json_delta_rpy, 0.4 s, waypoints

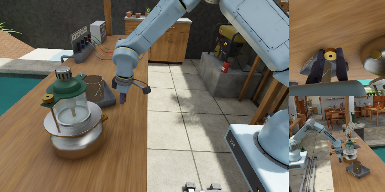R 585 -192 82, 10 -4 -99, 11 99 -3, 25. Base. Camera 504 343 460, -1 -84 -55, -100 -2 5

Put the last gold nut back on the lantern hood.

{"arm": {"position": {"x": 23.3, "y": 17.1, "z": 78.2}, "rotation": {"roll": -17.6, "pitch": -4.2, "yaw": 44.7}, "grip": 0.23}, "base": {"forward": 0.0, "left": -0.1, "turn_left": 0.0}}
